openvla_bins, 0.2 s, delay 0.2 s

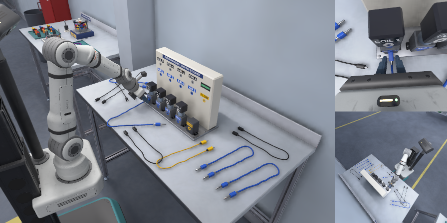R -125 -65 1410, 42 50 76, 61 46 -64, 23. Base. Camera 811, 0 -81 -58

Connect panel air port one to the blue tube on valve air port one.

121 121 114 128 132 129 66 128 128 128
